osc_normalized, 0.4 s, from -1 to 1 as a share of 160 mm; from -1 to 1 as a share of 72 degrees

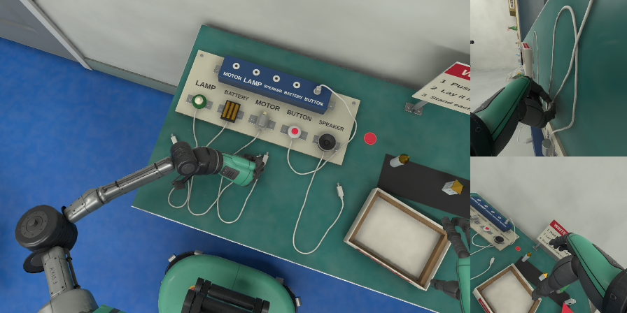R 437 -313 295, 34 6 -94, 92 16 34, 96, tips 15 -12 123, 21 106 124, 4 106 125, -13 107 122, -28 104 102. L 543 65 12, 64 -31 -70, 44 90 1, 0, tips 16 -37 122, 16 -59 123, 6 -43 72, -10 -41 64, -21 -40 57. Base. Camera 366 49 994, 17 7 -98, 31 -95 -1

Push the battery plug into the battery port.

[0.000, 0.000, 0.000, 0.000, 0.000, 0.000, -1.00, 0.000, 0.000, 0.000, 0.000, 0.000, 0.000, 0.000, 0.000, 0.000, 0.000, 0.000, 0.000, 0.000, 0.000, 0.000, -0.004, 0.002, -0.002, -0.003, -0.002, 0.000, 0.97, -0.008, 0.082, 0.027, -0.016, -0.072, 0.028, 0.001, -0.001, -0.016, 0.000, 0.001, -0.017, -0.001, -0.002, -0.015, 0.000, 0.000, 0.000]
